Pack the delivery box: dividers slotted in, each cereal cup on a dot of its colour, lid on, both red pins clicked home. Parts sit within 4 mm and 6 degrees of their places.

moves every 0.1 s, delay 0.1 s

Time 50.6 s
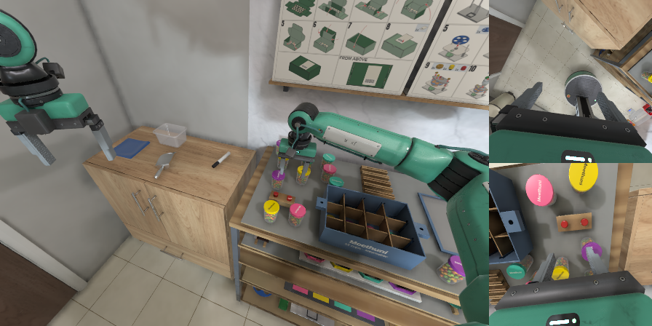C540 R539618378501600499404501527062e612572327 L415563327500600500599500514110e354523259

R482507514501499500500
R492505506
hold
hold
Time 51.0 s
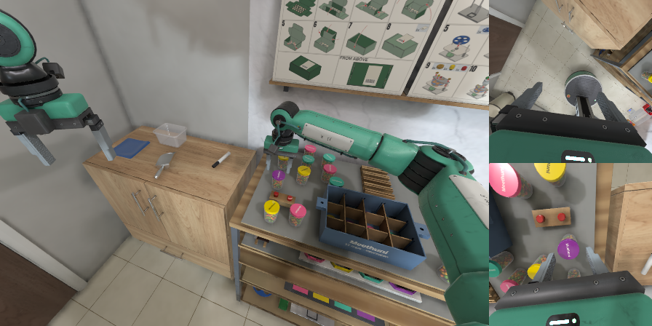C540 R531621384501600500403501526062e606573330 L415563327500600500599500514110e354523259

hold
hold
hold
hold
R502499499
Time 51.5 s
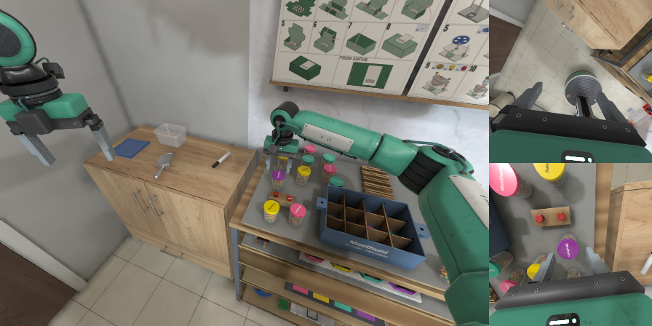C540 R531621384501600500403501526062e607573330 L415563327500600500599500514110e354523259

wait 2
R501499499
hold
R501500499
R502505498
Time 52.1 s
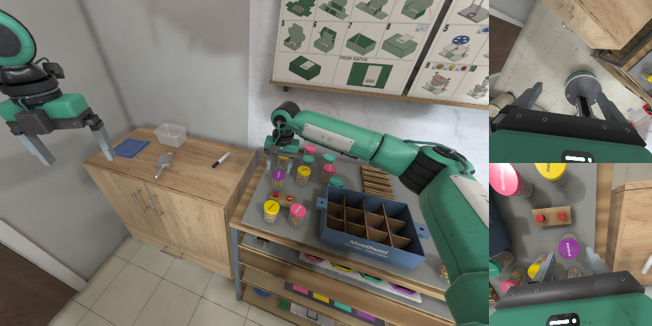C540 R532621384501600500403501526062e607573330 L415563327500600500599500514110e354523259

R503512497
R503516498
R502516499
R501510499
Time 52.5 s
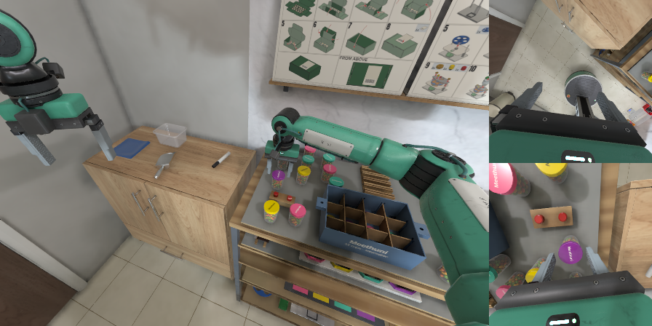C540 R533627384500600500403501526062e608575329 L415563327500600500599500514110e354523259

hold
hold
R500499499500500501481
hold
hold
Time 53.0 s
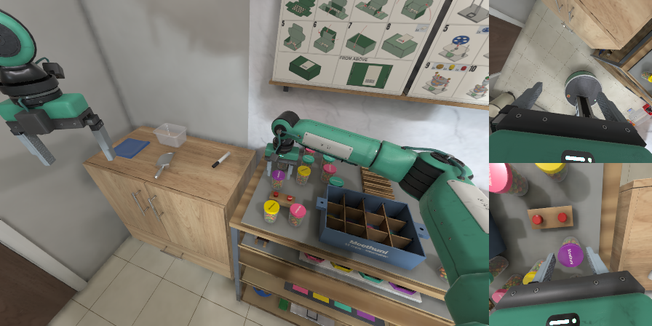C540 R533628384500600500403500526049e608576329 L415563327500600500599500514110e354523259

hold
R501496499
R501486499
R500472499500500500497
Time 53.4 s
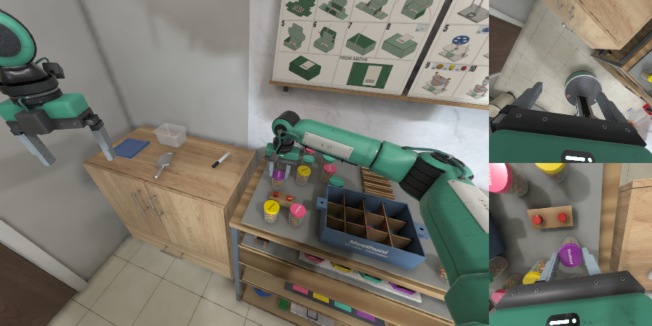C540 R533627384500600500403500526046e608575329 L415563327500600500599500514110e354523259

R500456498
R502450496e500475503
R509456491
R520469483
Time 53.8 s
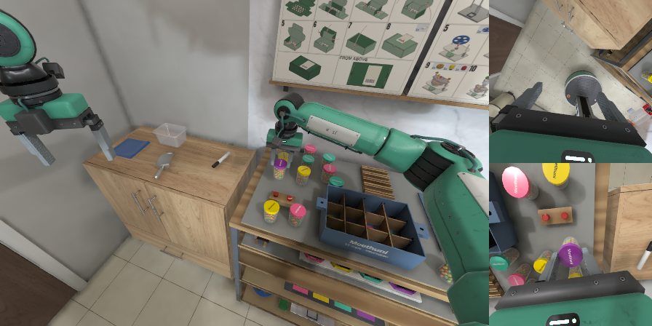C540 R534608383500600500403500526046e610565329 L415563327500600500599500514110e354523259

R533485474
R541496467
R544501464
R544501463
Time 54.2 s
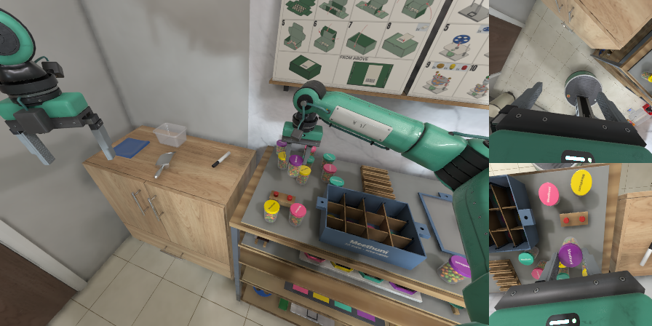C540 R546603373500600500403500526046e622564322 L415563327500600500599500514110e354523259

R543501463
R543501463
R544500464499500500500
R544500464
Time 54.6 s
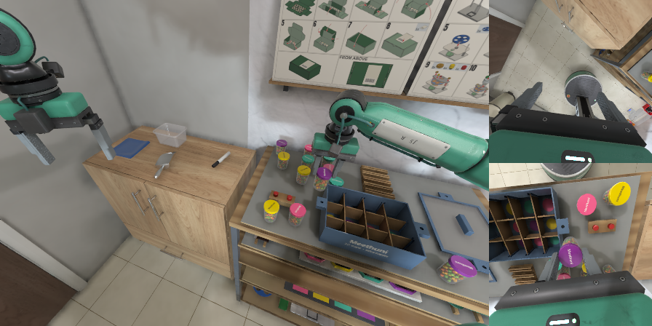C540 R567603356500600501403500526046e644564300 L415563327500600500599500514110e354523259

R543501464
R538503467
R527506476
R516507486
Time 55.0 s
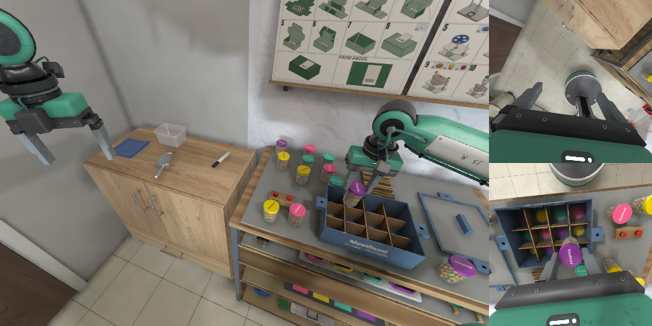C540 R585604342500600500403500526046e655563281 L415563328500600500599500514110e354523259

R506504494
hold
hold
R500499499
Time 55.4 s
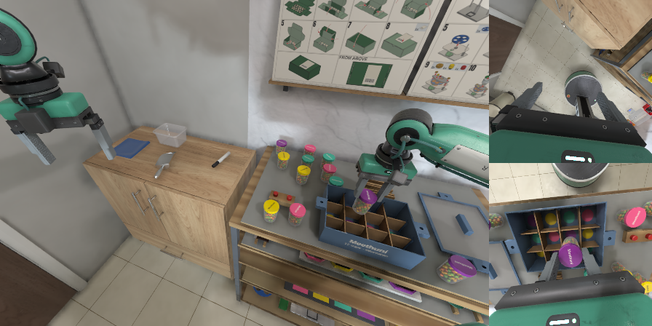C540 R587606340500600500403500526046e656563278 L415563328500600500599500514110e354523259

R500499499
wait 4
R499499499
hold
R499499499
hold
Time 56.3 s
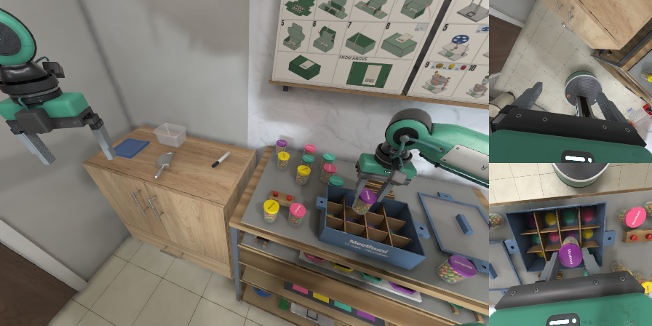C540 R587606340500600500403500526046e656563279 L415563328500600500599500514110e354523259

hold
R499507499
R499517498
R500526498
R500530499
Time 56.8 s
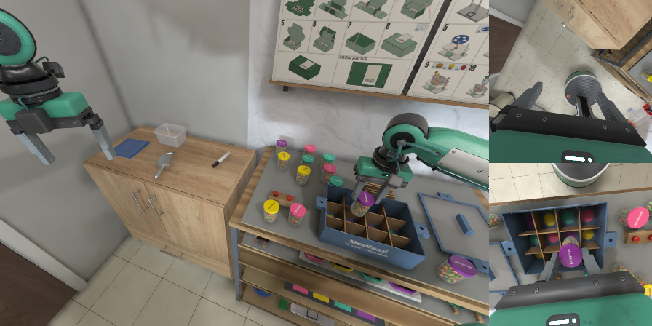C540 R587611340500600500403500526046e656564278 L415563328500600500599500514110e354523259

R500528499
R499523499
R499516499
R500511499e500499501
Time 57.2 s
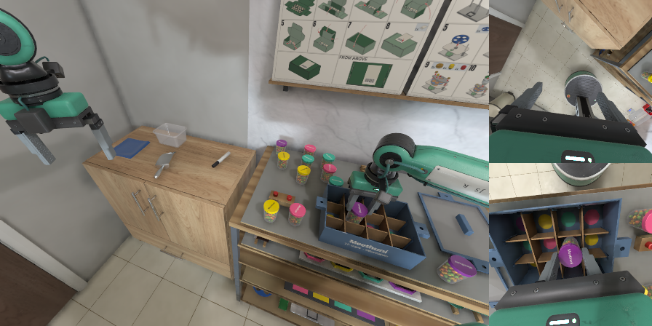C540 R587623340500600499403500526046e656566278 L415563328500600500599500514110e354523259

R500507499
R500503499
hold
hold
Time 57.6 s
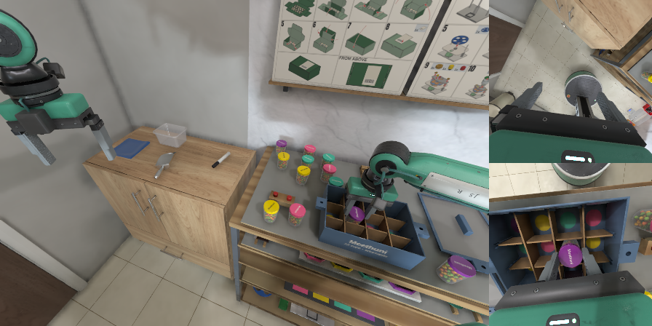C540 R587627340500600500403500526046e656566278 L415563328500600500599500514110e354523259

hold
R499499499500499500506
hold
R500499499
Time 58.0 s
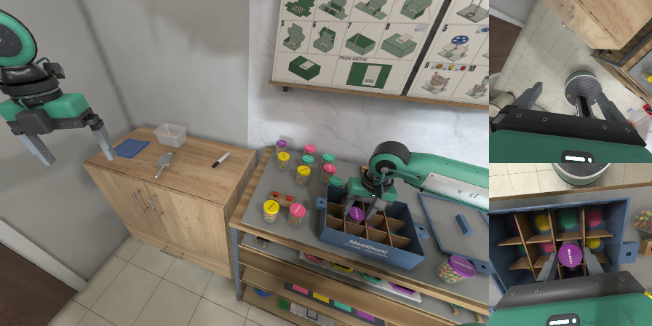C540 R587627340500600499403500525052e656566278 L415563328500600500599500514110e354523259

hold
R500495499
R500487499
R499478501
R499471504500499500500
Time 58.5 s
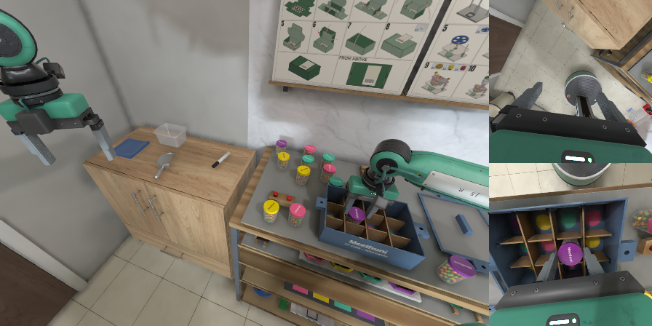C540 R587623340500600500403500525052e656565278 L415563328500600500599500514110e354523259

R499475514500496500500
R498488528500491500500
R496499539500488500510
R496504545500487500500
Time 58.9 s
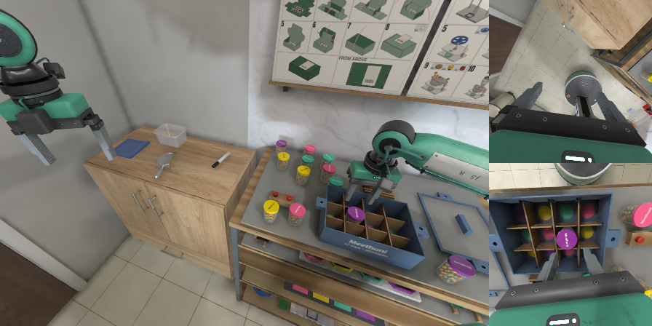C540 R586615349500600499401500516052e652566287 L415563328500600500599500514110e354523260

R497506546501487500500e481505533
R497507544501487499500e480503532
R497507536501489499500
R498508524501492500500
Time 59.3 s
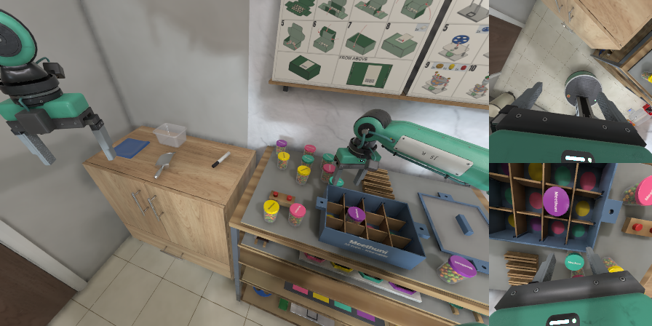C540 R584618369500600499400500496062e644568299 L415563328500600500599500514110e354523259

R500506512501496500500
R500502503
hold
hold
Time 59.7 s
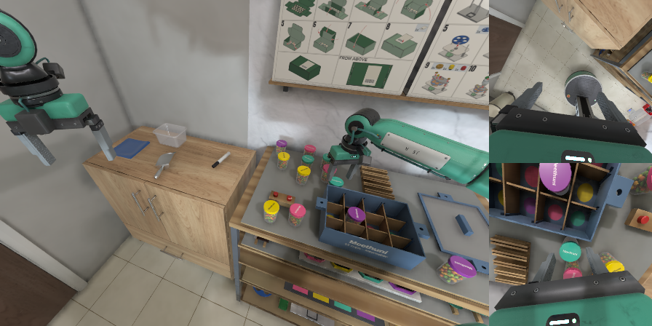C540 R584621374500600500400500491062e642569301 L415563327500600500599500514110e354523259

hold
hold
R501506498
R501513498
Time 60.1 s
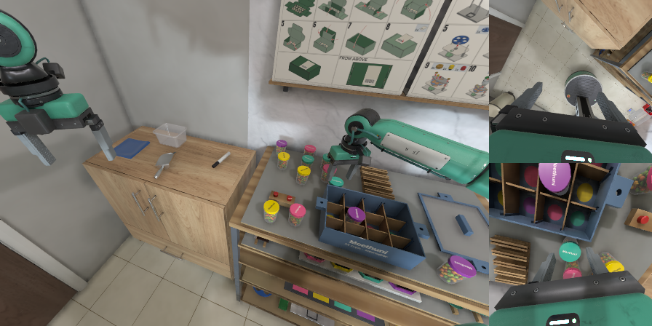C540 R584622373500600500400500491062e642569301 L415563328500600500599500514110e354523259

R501516498
R500513499500500500482
R500507499
R500502499
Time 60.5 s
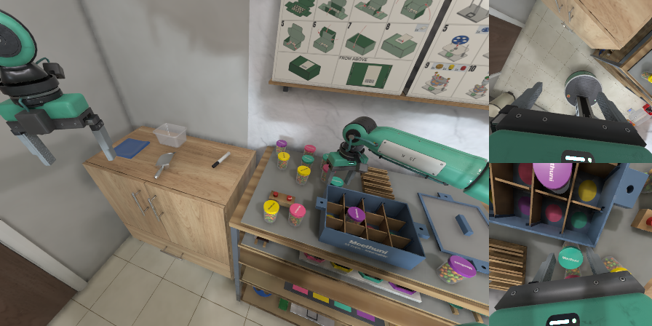C540 R584628373500600500400500491049e642571301 L415563328500600500599500514110e354523259

R500500499500500500492
R500498499
R500489499
R500477499
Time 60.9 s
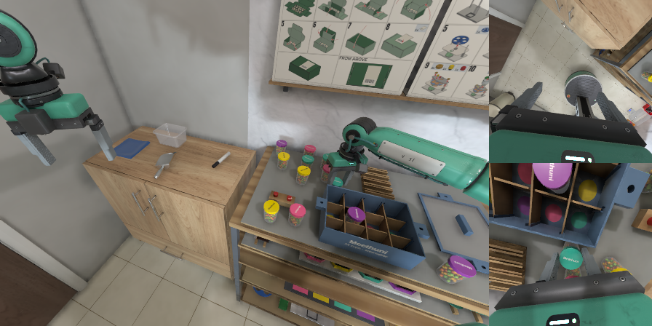C540 R584626373500600499400500491045e642571301 L415563328500600500599500514110e354523259

R500461498
R499450497501499500509
R497455491500495500500
R494468483500490500500
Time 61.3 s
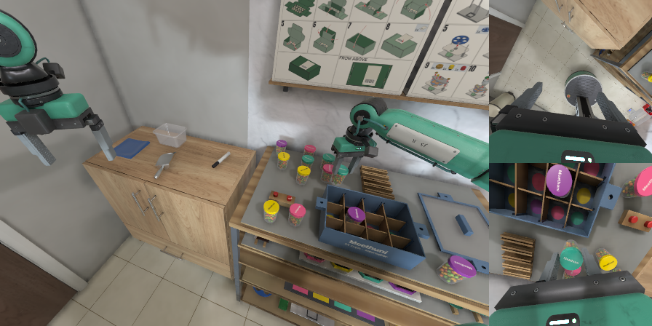C540 R584608372500600500401500488045e643566301 L415563328500600500599500514110e354523259

R489484471500483500507
R486496464499478500500
R489504470499481500500
R493508481500488500500
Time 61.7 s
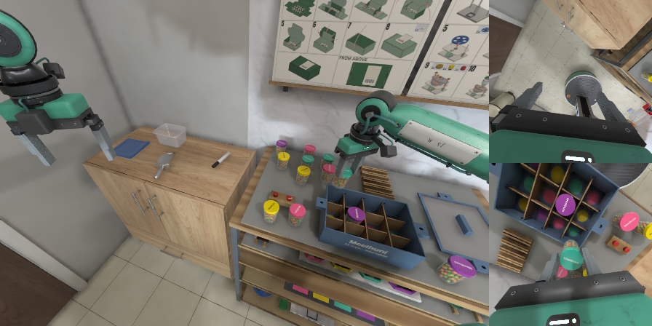C540 R579605359500600500408500461045e646565297 L415563328500600500599500514110e354523259

R497506491
hold
R500499499
R500499499500500500500
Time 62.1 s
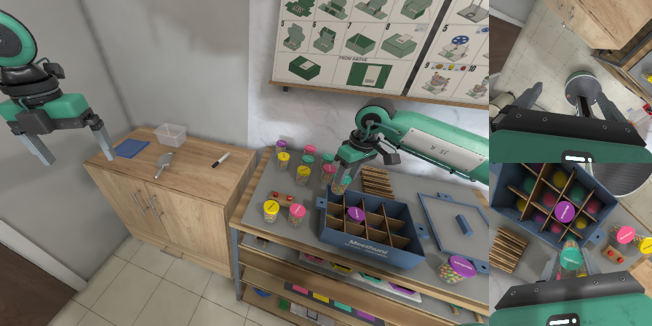C540 R579607357500600500410500457045e647566295 L415563328500600500599500514110e354523259

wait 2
R501506498
R501515497
R501524498e502503497
R500530499
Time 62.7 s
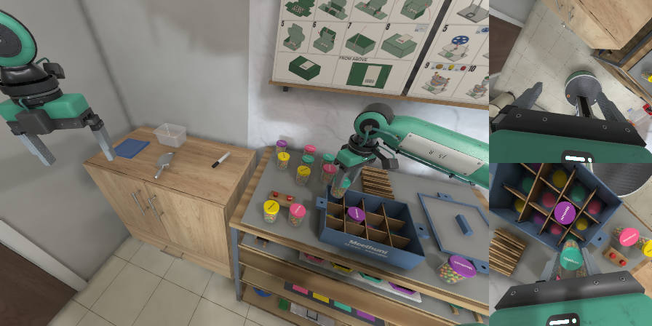C540 R579613357500600500410500457045e647567294 L415563328500600500599500514110e354523259

R500528499
R500523499
R500516500
R500511500
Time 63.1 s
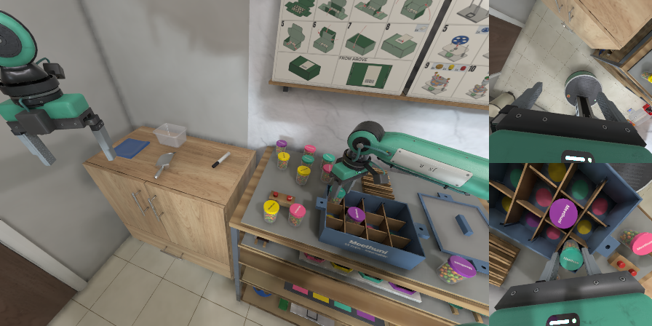C540 R579624357500600500410500457045e647569294 L415563328500600500599500514110e354523259

R499507499
R499504499
hold
R500499499500500500510
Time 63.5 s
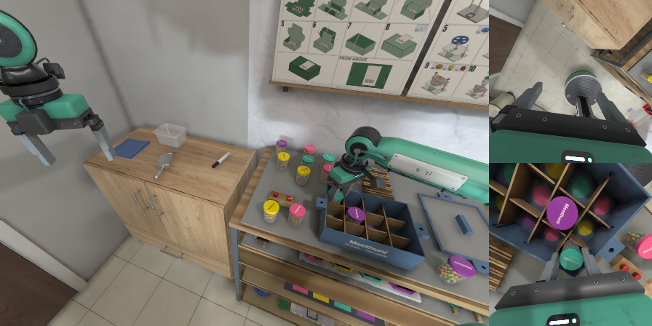C540 R579626357500600500410500457045e647570294 L415563328500600500599500514110e354523259

R500499499500500500507
hold
hold
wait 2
R500489499
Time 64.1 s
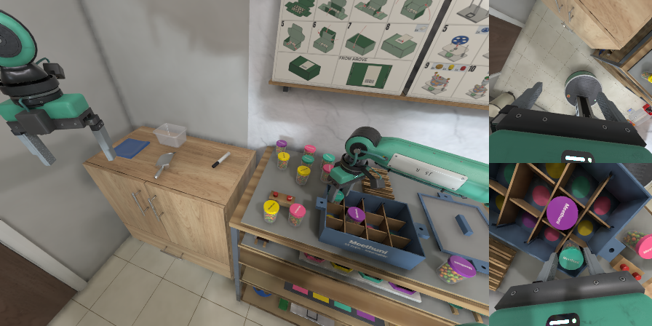C540 R579626357500600500410500457052e647570294 L415563328500600500599500514110e354523259

R500478500500499500500
R499472505501496499500
R499473513502492497510
R498483528503484495500
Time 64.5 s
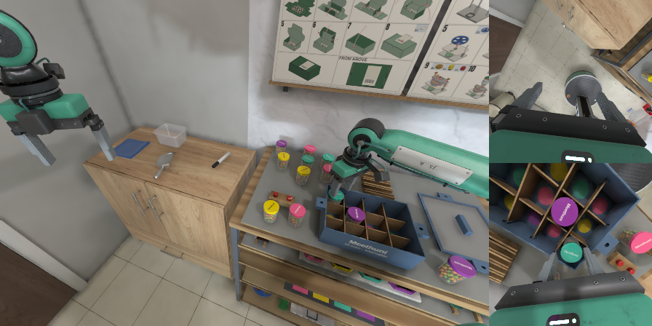C540 R579617359501600501412501453052e646568296 L415563328500600500599500514110e354523259

R497495540503477492500
R496501547503474490500e474499534
R496503550503472489500e472497533
R497502550503472488500
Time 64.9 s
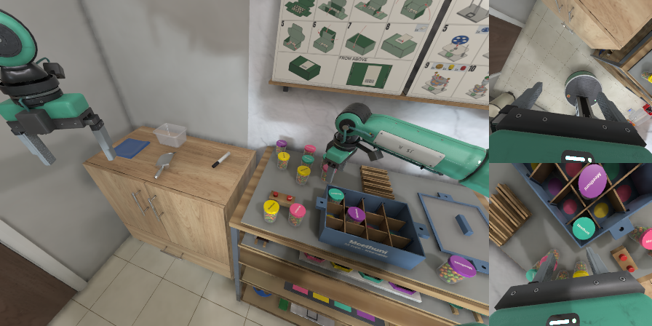C540 R578615377511599507433513427062e636566309 L415563328500600500599500514110e354522259

R497501549502472488500
R497502549501472488500
R496502550500472487500
R496501551499472486500
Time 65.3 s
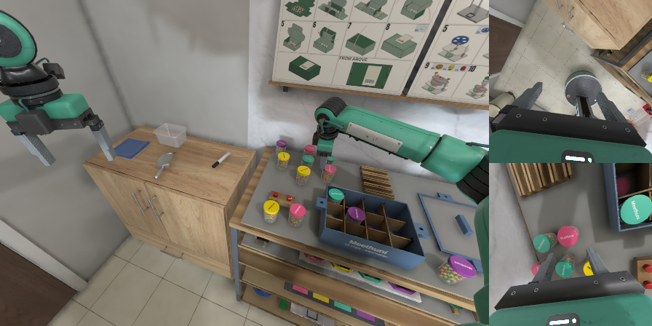C540 R576617399523596516473522406062e622566321 L415563327500600500599500514110e354523259

R496501550499473485500
R497502548498475485500
R498502544497477486500
R498504532497483490500
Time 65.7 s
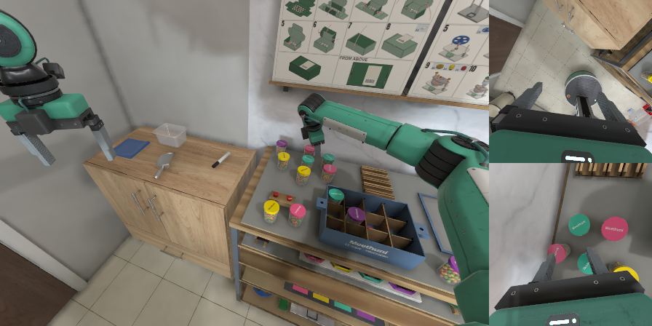C540 R574619421535590524515519403062e605564331 L415563327500600500599500514110e354523259

R499505519498490495500
R501504507499495498500
R501501501
hold
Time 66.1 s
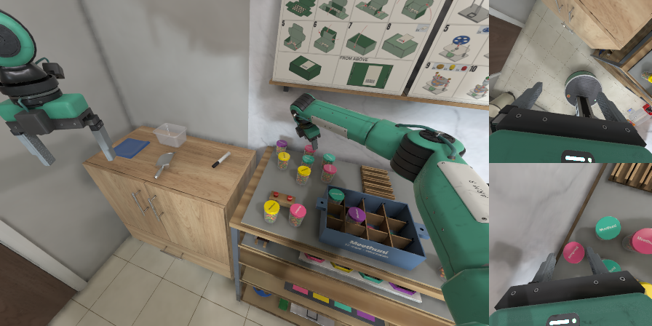C540 R574621428538589526530514406062e600565333 L415563327500600500599500514110e354523258

hold
hold
R501504499498501501500
R502509498496501502500
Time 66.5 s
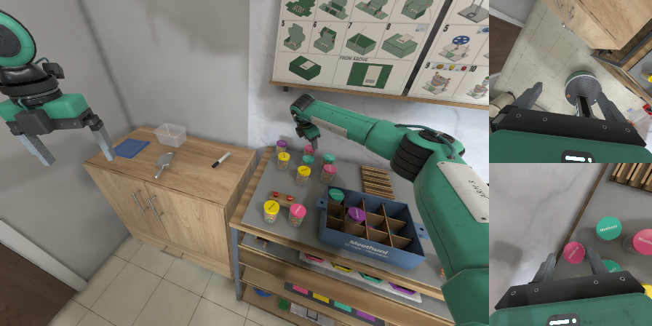C540 R574621428538589525529514405062e599565334 L415563327500600500599500514110e354523259

R502513498492501503500
R502515498490502504500
R501513499491502503500
R500508499493501502500
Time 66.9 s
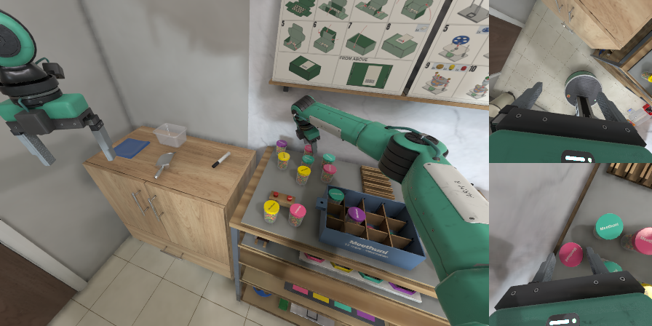C540 R574628428534593512527503404062e593568336 L415563327500600500599500514110e354523259

R500503498
hold
hold
R500499499500500500482
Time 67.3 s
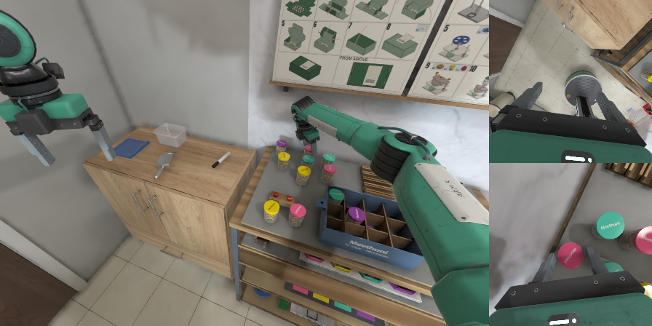C540 R574629428533594509526500404062e591568337 L415563327500600500599500514110e354523259

R500499499
hold
R501499499500500500493
hold
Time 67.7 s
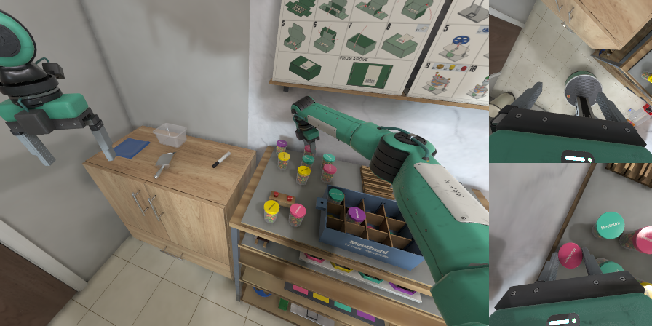C540 R574629428534594509526500404046e590568337 L415563327500600500599500514110e354523259

R500499498
R500498498501500500500
R500494498504499499500
R501487498508499498507
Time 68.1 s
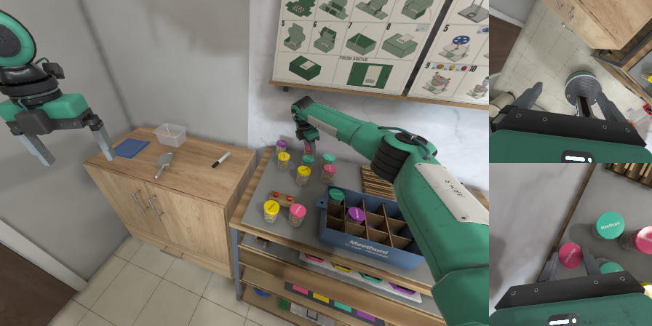C540 R574628428534593511527502404045e592568336 L415563327500600500599500514110e354523258

R502477495511498496500
R503469491512498495500
R504462486508499497500
R505458482
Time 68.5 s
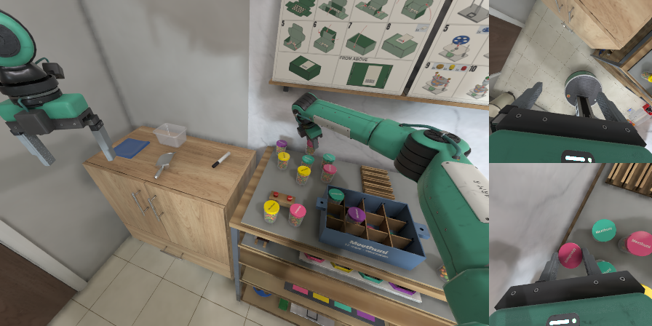C540 R575616425539588526530515406046e604562332 L415563327500600500599500514110e354523259

R507463475498501501500
R509474467495501502500
R512486459495501502500
R514495452496501502500
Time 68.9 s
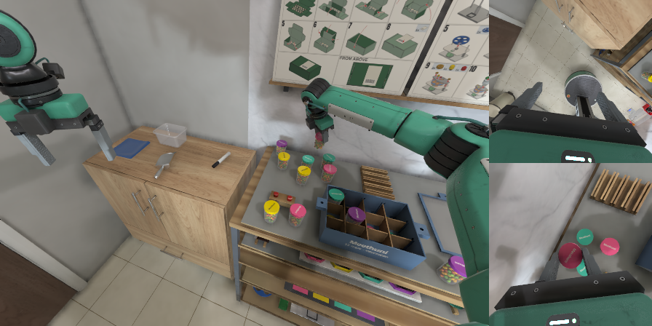C540 R579604411537590523529512405046e616557325 L415563327500600500599500514110e354523259

R515499448496501501500
R515501448496500501500
R515502448497500501500
R515502448497501501500
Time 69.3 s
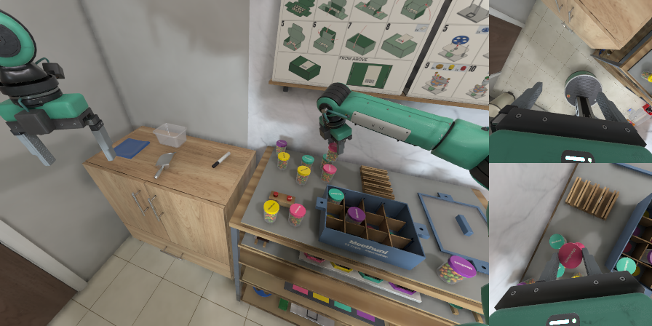C540 R585603390536591519529509405046e632558313 L415563327500600500599500514110e354523259

R515501448496501502500
R514501448496501502500
R514501448497501501500e524499469 Le501500502
R515501448497501501500
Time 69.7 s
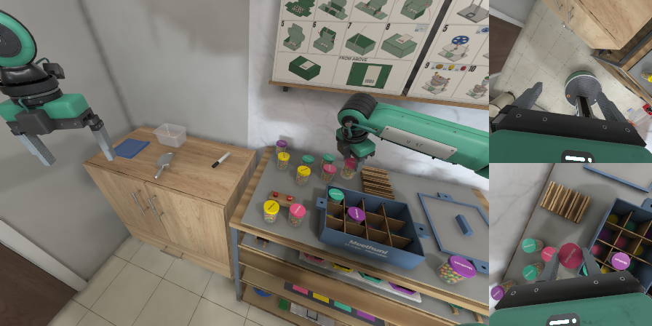C540 R592604368535592516528506404046e644558299 L415563327500600500599500514110e354523259

R515500448496501501500
R514501448496500501500
R514501449496500501500
R514502451497501501500
